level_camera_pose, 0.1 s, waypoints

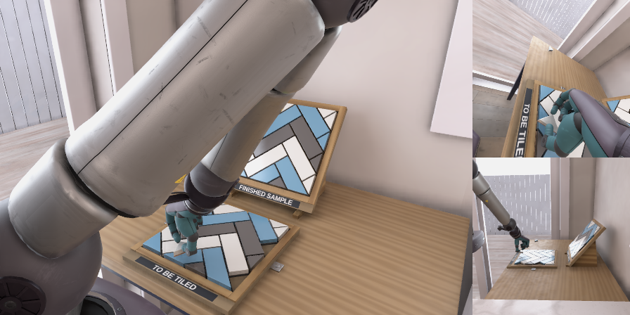R -108 450 592, 0 100 -1, -54 0 84, 11, tips 18 28 107, 18 64 109, 7 43 68, -10 41 61, -21 40 55. Base. Camera 501, 0 40 92, 100 0 0
R473613398500600499446500584011t500500500i500500500m500500500r500500500l500500500 B500500500

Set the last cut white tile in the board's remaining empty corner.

R491613389500600500425500567007t500502499i501496498m500500501r500499501
